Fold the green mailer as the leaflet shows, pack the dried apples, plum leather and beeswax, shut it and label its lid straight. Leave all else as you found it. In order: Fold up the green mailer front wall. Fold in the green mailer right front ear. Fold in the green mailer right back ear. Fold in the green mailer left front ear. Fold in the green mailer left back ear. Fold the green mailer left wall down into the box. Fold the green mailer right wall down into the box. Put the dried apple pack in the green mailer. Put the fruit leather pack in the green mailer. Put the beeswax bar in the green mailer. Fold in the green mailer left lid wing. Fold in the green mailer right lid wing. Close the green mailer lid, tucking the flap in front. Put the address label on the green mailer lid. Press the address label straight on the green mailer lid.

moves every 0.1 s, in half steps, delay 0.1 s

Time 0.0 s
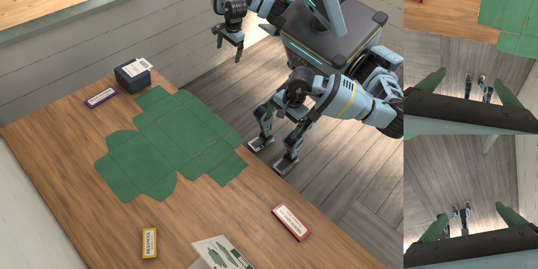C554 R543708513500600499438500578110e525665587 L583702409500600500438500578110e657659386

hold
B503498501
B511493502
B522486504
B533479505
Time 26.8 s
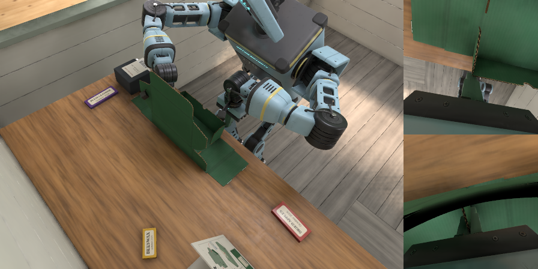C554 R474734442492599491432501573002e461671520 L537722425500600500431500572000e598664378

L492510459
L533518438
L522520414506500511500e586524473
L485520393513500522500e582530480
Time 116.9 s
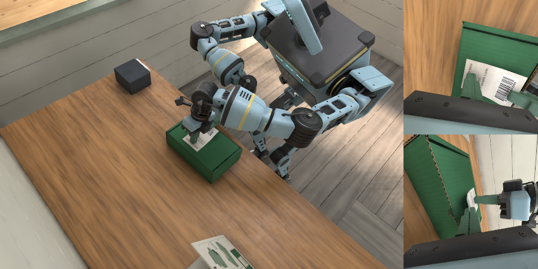C554 R519711411434534433476406476008e511683510 L505716398487598488571517569000e586668381

R507492507
R515494515
R524496526
R531494533 L500502498
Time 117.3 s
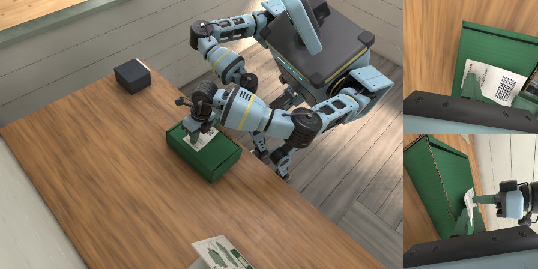C554 R521709413434534433476406476012e511683511 L505716398487598488571517569000e586668380

R531492533 L500492498
R528490529e500490500 L502482502
R516494517 L515482515503500495500
L528490527507500493500e505490495
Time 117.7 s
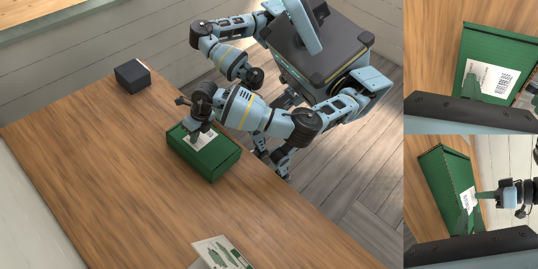C554 R528707420434534433476406476012e511682512 L506714399488599488571517569000e586667380

L531500531509500492500e510492490
L527510525507500493500
L515520515
L503522505
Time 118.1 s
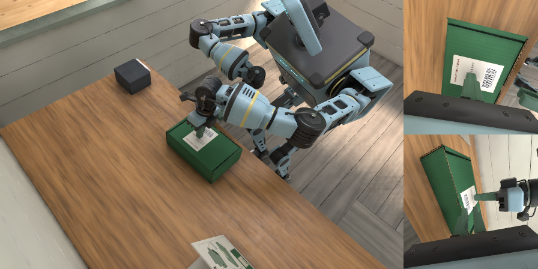C554 R528707420434534433476406476012e511682512 L512715404493600493571510569000e587667379

L500516500
L500504500
L500494500
L502484502502500498500
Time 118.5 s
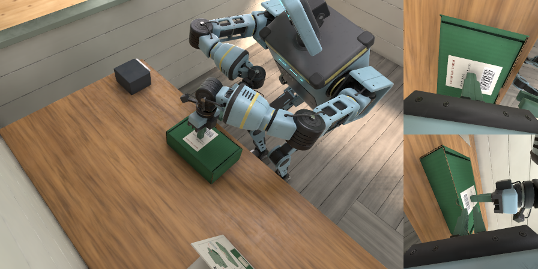C554 R528707420434534433476406476012e511682512 L512716405493600493571509569000e587668379

L515480515505500495500
L528488529507500493500
L531502531507500493500
L525512525507500493500
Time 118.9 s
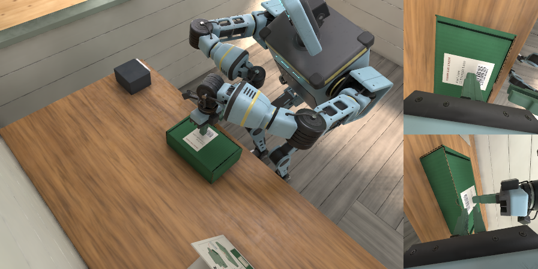C554 R528707420434534433476406476012e511682512 L516714409497600497572504570000e588667378

L515518513505500495500
L505522505
hold
L500508500
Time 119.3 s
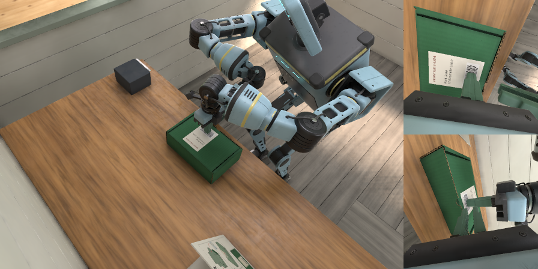C554 R528707420434534433476406476012e511682512 L519717411500600500572500570000e588669377

R500500500
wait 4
R500500498
hold
hold
R500500500
hold
L500504500
L500490500
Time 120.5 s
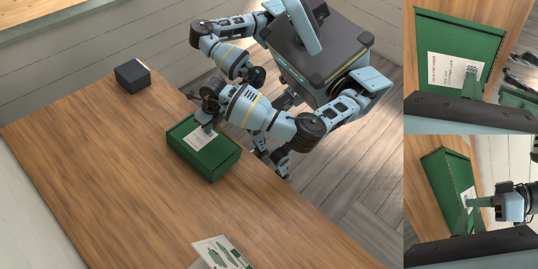C554 R528707420434534433476406476012e511682511 L519717411500600500572500570000e588669377

R498498502502500500540 L504470497e504478501
R491488514507502493540 L516440487
R483478528514502487540 L529424474500500500540
R478476533517500484532 L545432460500500500540
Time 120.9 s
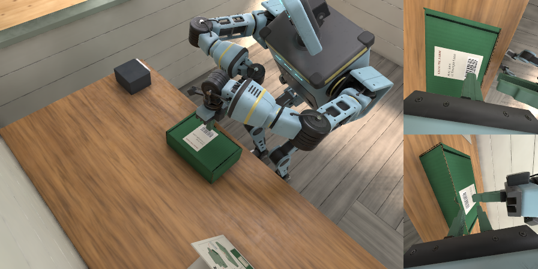C554 R527706422435539435472408473035e511680513 L521708409500600500572500570000e589665377

R476474535517500482500 L559446447500500500540
R478474535515500483500 L569462437500500500540e568484444
R478474535515500485500 L576474432502500500528e578486442
R478474535517500484500 L582478429e582496443
